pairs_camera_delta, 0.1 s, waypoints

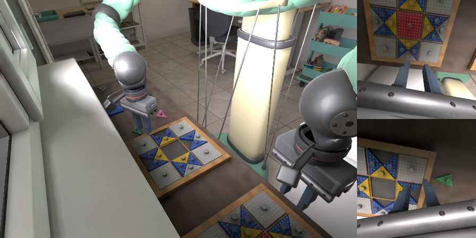R -112 29 679, 7 79 61, -81 -30 50, 28. L 221 146 396, 7 79 61, -42 -53 73, 28. Base. Camera 502, -7 -79 -60

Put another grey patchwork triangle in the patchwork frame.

R: position x=-38 y=-35 z=+43 rotation rx=+0.2 ry=-0.2 rz=-0.4 | L: position x=+0 y=+1 z=+0 | base forward=+0 left=+0 turn_left=+0.0
